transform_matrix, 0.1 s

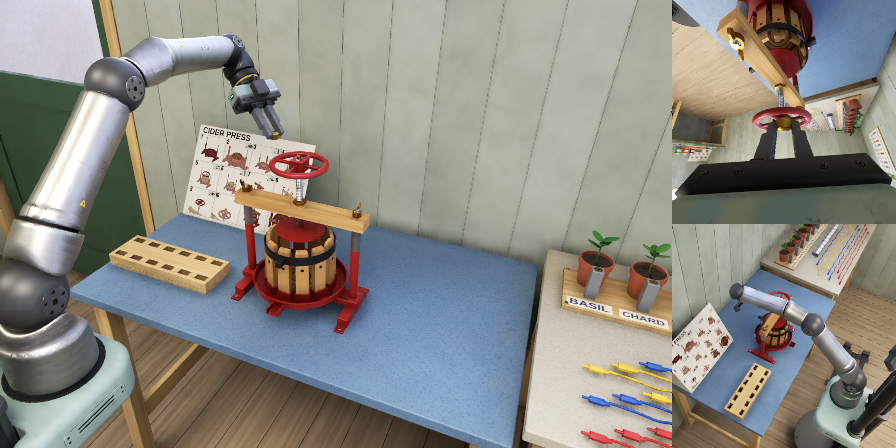R 614 -128 422, -28 -67 -69, 92 -38 0, 21. Base. Camera -346 -698 832, 79 34 -51, 40 -92 2
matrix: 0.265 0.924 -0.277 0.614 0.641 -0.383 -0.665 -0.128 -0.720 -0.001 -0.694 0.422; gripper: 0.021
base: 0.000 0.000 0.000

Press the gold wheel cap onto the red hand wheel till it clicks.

matrix: 0.260 0.927 -0.271 0.597 0.643 -0.375 -0.668 -0.161 -0.720 -0.001 -0.694 0.449; gripper: 0.000
